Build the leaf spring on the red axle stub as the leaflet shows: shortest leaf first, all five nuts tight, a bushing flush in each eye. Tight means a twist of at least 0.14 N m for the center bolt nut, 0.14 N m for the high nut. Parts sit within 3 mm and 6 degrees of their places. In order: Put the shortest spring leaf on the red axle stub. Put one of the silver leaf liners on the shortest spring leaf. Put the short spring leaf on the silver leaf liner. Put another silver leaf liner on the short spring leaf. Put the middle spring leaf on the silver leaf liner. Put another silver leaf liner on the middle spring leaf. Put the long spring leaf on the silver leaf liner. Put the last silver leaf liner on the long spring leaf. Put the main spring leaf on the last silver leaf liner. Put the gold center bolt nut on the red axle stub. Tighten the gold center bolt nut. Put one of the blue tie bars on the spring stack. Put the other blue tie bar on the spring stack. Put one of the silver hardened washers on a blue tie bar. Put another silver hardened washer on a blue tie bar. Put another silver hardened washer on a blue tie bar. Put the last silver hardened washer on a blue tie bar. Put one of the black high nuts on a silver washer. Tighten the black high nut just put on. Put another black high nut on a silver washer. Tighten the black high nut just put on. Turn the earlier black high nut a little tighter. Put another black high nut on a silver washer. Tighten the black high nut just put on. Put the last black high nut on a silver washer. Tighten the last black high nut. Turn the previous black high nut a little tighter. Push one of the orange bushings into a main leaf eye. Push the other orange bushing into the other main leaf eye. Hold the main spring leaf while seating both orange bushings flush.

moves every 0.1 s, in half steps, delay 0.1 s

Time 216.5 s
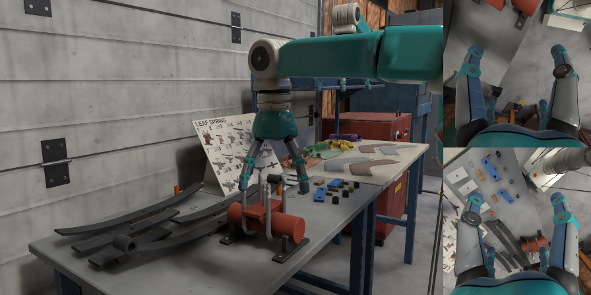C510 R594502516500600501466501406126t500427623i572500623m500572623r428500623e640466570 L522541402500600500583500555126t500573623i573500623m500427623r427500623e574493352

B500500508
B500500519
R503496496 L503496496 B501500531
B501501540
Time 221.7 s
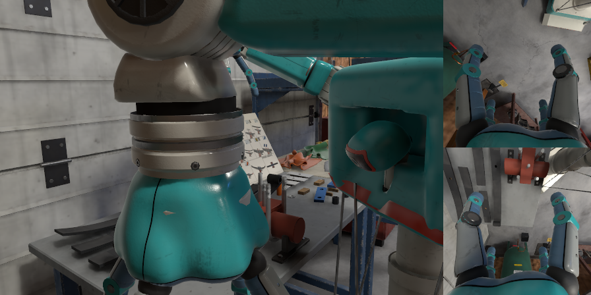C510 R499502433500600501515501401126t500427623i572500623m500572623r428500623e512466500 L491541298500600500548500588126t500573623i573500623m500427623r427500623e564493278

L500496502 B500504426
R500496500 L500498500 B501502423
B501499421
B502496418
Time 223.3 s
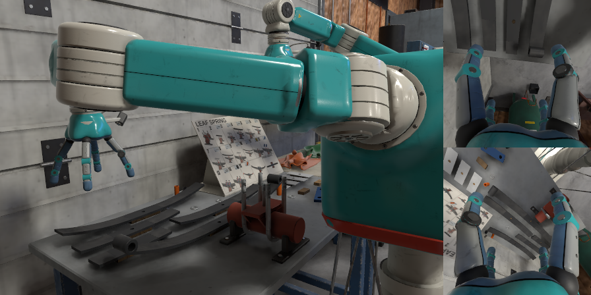C510 R542502499500600500434501425126t500427623i572500623m500572623r428500623e603466531 L433542419500600500598500520126t500573623i573500623m500427623r427500623e464493352

B498463465
B499462468
L503496500 B500461478
B501460487
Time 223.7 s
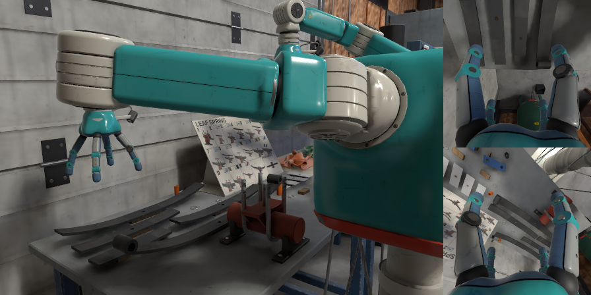C510 R549502502500600500428501431126t500427623i572500623m500572623r428500623e613466529 L433542432500600500599500512126t500573623i573500623m500427623r427500623e458493363

L502496494
R502496497
hold
hold
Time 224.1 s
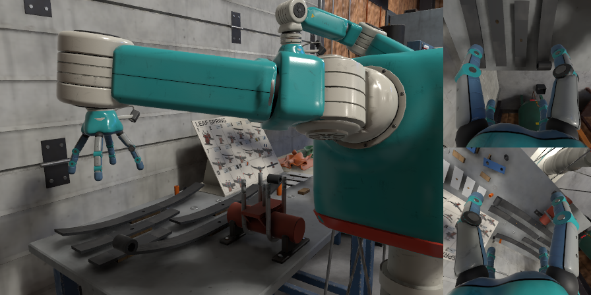C510 R550502502500600501427501432126t500427623i572500623m500572623r428500623e615465528 L434541433500600500599500511126t500573623i573500623m500427623r427500623e457493365

hold
hold
L502494497
hold
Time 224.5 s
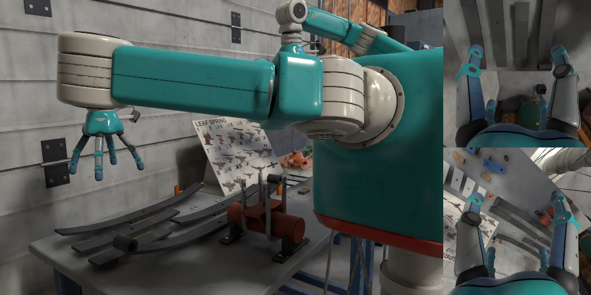C510 R551502502501600500427501432126t500427623i572500623m500572623r428500623e616465528 L434541434500600500600500510126t500573623i573500623m500427623r427500623e457493365

hold
hold
L504516501t500493500i493500500m500507500r507500500 B500500500
L508538499t500488500i488500500m500512500r512500500
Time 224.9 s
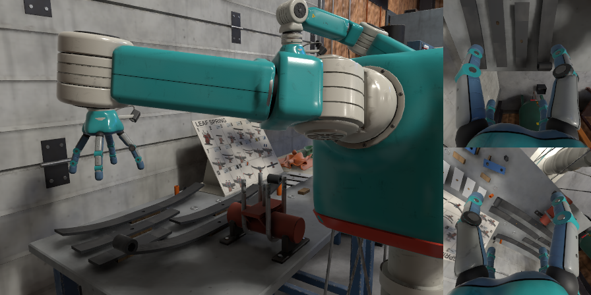C510 R551502502500600500427501432126t500427623i572500623m500572623r428500623e616465528 L434542433500600500599500510126t500572623i572500623m500428623r428500623e457493365

L520562502t500489500i489500500m500511500r511500500
R492498497500498500500 L510586490500496500500t500491500i489500500m500511500r511500500
R488500496 L510600490500496500500t500494500i489500500m500511500r511500500
L520592497t500495500i489500500m500511500r511500500
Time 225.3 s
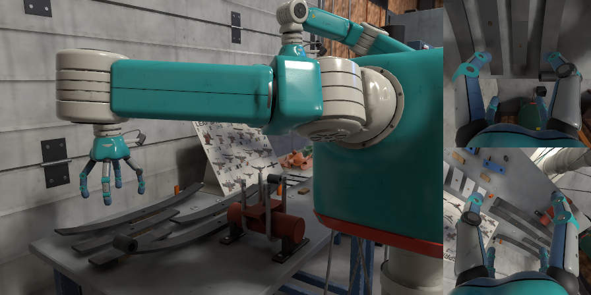C510 R550502502501600500427501432126t500427623i572500623m500572623r428500623e616465527 L437561433500600500599500511100t500557624i556500624m500444624r444500624e457500363

R511494498 L522576507t500495500i491500500m500509500r509500500
R508498503 L513562509t500494500i496500500m500504500r504500500
L507544508t500493500i497500500m500503500r503500500
R503498500500502500500 L505524504t500500499i494500500m500506500r506500500
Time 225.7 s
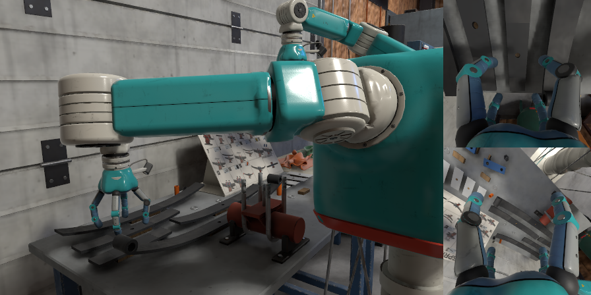C510 R550502502500600500427501432126t500427623i572500623m500572623r428500623e616466528 L440576434500600500599500511086t500550624i548500624m500452624r452500624e456507366

L504508501t500492499i480500497m500520497r520500497
Lt500497500i500500499m500500499r500500499
L500498500i505500500m500495500r495500500
hold
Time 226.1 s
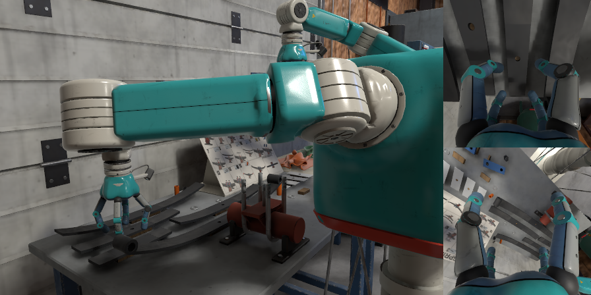C510 R551502502500600501426501432126t500427623i572500623m500572623r428500623e616465528 L440577435500600500599500512072t500546623i540500623m500460622r460500622e456508366

hold
hold
hold
hold
